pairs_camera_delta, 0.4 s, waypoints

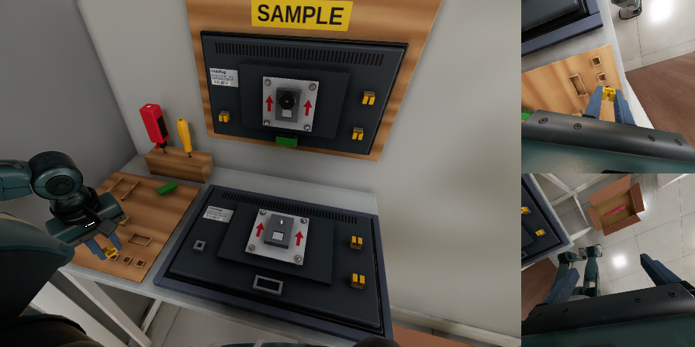R 409 137 167, 0 76 66, 91 27 -31, 110. L -321 160 524, 0 75 66, -71 47 -53, 21. Base. Head 24 41. Camera 530, 0 -75 -66

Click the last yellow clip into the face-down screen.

R: position x=+0 y=+0 z=+0 rotation rx=+0.3 ry=-0.2 rz=+0.2 | L: position x=+92 y=-30 z=-10 rotation rx=+0.0 ry=+22.2 rz=+19.6 grip=-9 | base forward=+0 left=+0 turn_left=+0.0
